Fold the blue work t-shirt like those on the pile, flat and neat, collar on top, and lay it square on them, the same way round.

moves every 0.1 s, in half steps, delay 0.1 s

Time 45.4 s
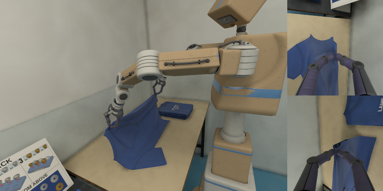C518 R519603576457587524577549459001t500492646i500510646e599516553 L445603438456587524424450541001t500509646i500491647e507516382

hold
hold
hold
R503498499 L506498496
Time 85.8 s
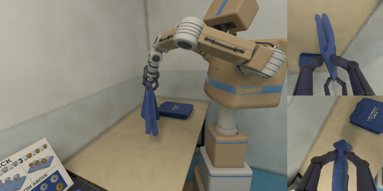C518 R502564523477588542597526499002t500503644i500522645e560483523 L502564476477587542403474501003t500495643i500475645e545492397

L503498499
B499494495
B498484485
B496474474
B495465465
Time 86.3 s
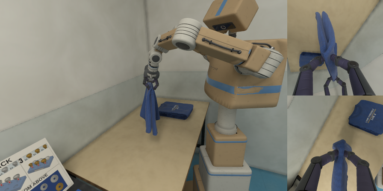C518 R505564530478588543597525497002t500503643i500522645e562483527 L503564482478587544404474503003t500495643i500475645e544492402

B493455456
B492448450
B491444446
B489440441
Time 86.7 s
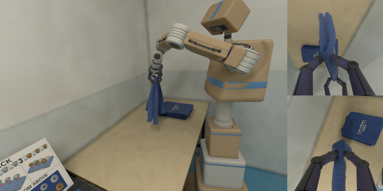C518 R522564566485588545595525483002t500503643i500521645e576483553 L514564520484587546405474517003t500495643i500475645e543492431

B489440441
B490441442
B491445446
B492451452
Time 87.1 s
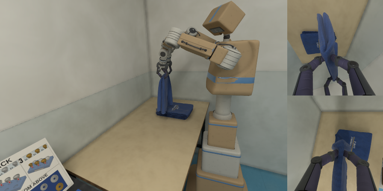C518 R554564612494588547590526465001t500503643i500521645e607483591 L537564568493588548410474535003t500494642i500475645e548492479

B493457458
B494466467
B496477477
B498488488
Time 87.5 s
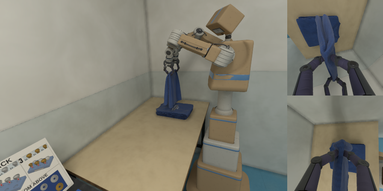C518 R575564633498588548586526456001t500503643i500521645e625483606 L553564591498588548414474544003t500494642i500475645e555492501

hold
hold
hold
hold
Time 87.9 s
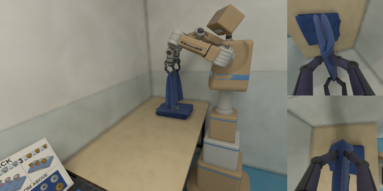C518 R575564633499588548586525455001t500503643i500521645e626484607 L553564591499587549414474545003t500494642i500475645e555492502

hold
hold
hold
hold
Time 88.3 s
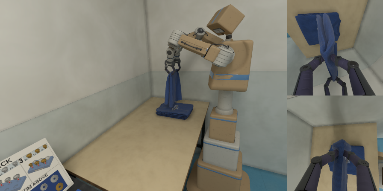C518 R575564634499588548586526455001t500503643i500521645e626483607 L554564592499587548414474545003t500494642i500475645e555492503

hold
hold
hold
hold
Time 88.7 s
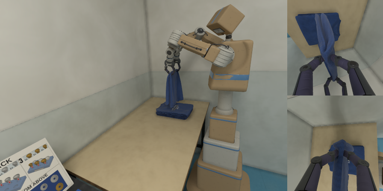C518 R575564634499588548586525455001t500503643i500521645e626483607 L553564592499587548414474545003t500494642i500475645e555492503

hold
hold
hold
hold
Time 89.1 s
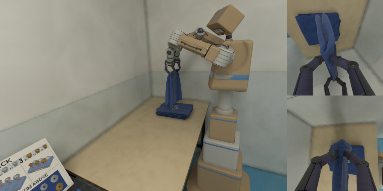C518 R575564634499588548586525455001t500503643i500521645e626483607 L553564592499587548414474545003t500494642i500475645e555492503

hold
hold
hold
hold
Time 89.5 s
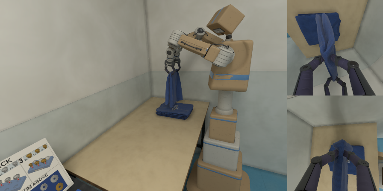C518 R575564634499588548586526455001t500503643i500521645e626483607 L553564592499587548414474545003t500494642i500475645e555492503

hold
hold
hold
hold
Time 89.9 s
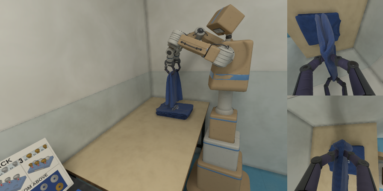C518 R575564634499588548586526455001t500503643i500521645e626483607 L553564592499587548414474545003t500494642i500475645e555492503

hold
hold
hold
hold
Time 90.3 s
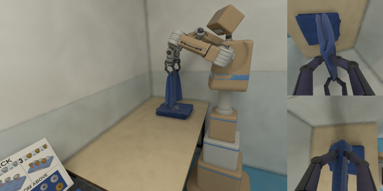C518 R575564634499588548586526455001t500503643i500521645e626483607 L553564592499587548414474545003t500494642i500475645e555492503

hold
hold
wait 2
R502496501501500503500 L501496498
R499496502 L498496499
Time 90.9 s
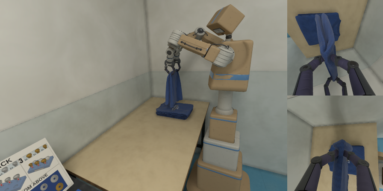C518 R575564634499588548586526455001t500503643i500521645e626483607 L553564592499587548414474545003t500494642i500475645e555492503

R497496501503500503500 L495496502501500503500
R493496502502500505500 L492494504502500505500
R490494505502500505500 L490494505504500506500
R489494507504500506500 L487494506504500508500
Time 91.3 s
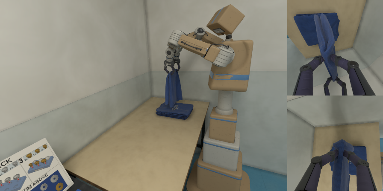C518 R574564635497587549585529456001t500503643i500521645e626483607 L552564593497587549415472545003t500494642i500475645e556492503

R487494508506500508500 L485494507504500508500
R484494509505500510500 L482492509506500508500
R480494510505502510500 L480494510507500511500
R477494511507502511500 L475494511506502513500
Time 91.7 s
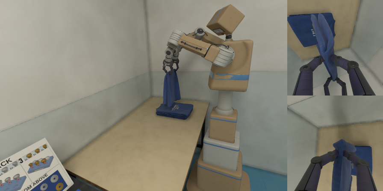C518 R570563637492585552583535457001t500503643i500521645e626484607 L548563595492585552417466544003t500494642i500475645e556493503

R476494513506500513500 L474494514506502513500
R473492516507500515500 L471492516508500513500
R470492519509500516500 L469494517507500515500
R468494519509500516500 L466494518509500516500
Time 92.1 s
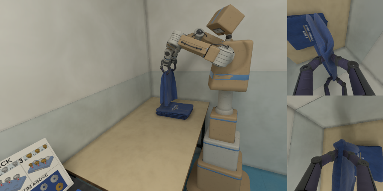C518 R564562640485581556579544458001t500503643i500521645e625486607 L541562598485581556421456542003t500495643i500475645e556494504

R466496518509500518500 L466496518511500517500
R466496518509500518500 L464496517509500518500i500531487
R464498517509500518500e485530506 L464496517509500518500
R466498518509500518500e486534510 L466498518511500518500
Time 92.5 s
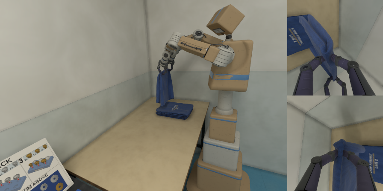C518 R555561645475575561573556461001t500503643i500521645e623489607 L533562603475575561427444539003t500495643i500476645e556496506

R466498518511500518500e486538510 L466500518511500518500
R466500518511500518500e487538508 L466498518509500516500
R466500518511500518500e487540508 L465500515509500516500
R466500518509498518500e485540507 L467500516511500518500
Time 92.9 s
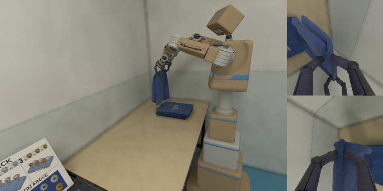C518 R547562650466567566565568465001t500503643i500521645e620496609 L524562608466567566435433535003t500495643i500476645e556499508

R469502517509498516500e489540507 L467500516511500518500
R472502514509500516500e489540502 L471502516509500516500
R476502513507500515500e487538502 L475502512508500513500
R477502511508500513500e492538499 L477502511506500513500
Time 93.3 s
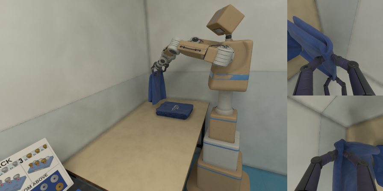C518 R539562654459558570556577470001t500503644i500521645e618503610 L516562612459558570444423530003t500495643i500476645e556504510

R480502510507500511500e491538497 L480500508506500513500
R482500509505500510500 L483500507507500511500
R485500507505498510500 L484500505506500508500
R490500505506498508500 L485500506504498508500e503532510
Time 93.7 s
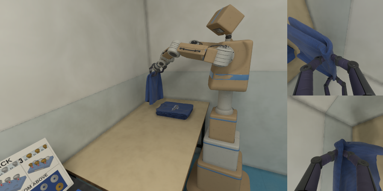C518 R533563657454551573549583473001t500503644i500521645e617509610 L511563615454551573451417527003t500495643i500476645e556508512

R492498506504500508500t500518488 L490500505504498508500
R492500504502500507500 L493500502504500506500
R497500501502500505500 L496498501
R500498500e497520501 L496498499503500503500
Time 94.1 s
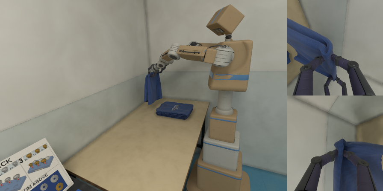C518 R530564659452547574545586476001t500503644i500521645e616512610 L508564617452546574455414524003t500495643i500476645e556513513

R503496499 L501498498501500503500
hold
hold
hold
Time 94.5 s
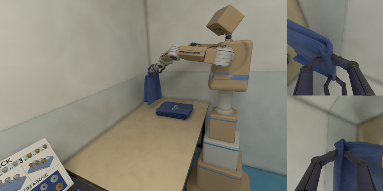C518 R529564659451545574544587476001t500503644i500520645e616514611 L507564618451545574456413524003t500495643i500476645e556513513

hold
hold
R507496498
hold
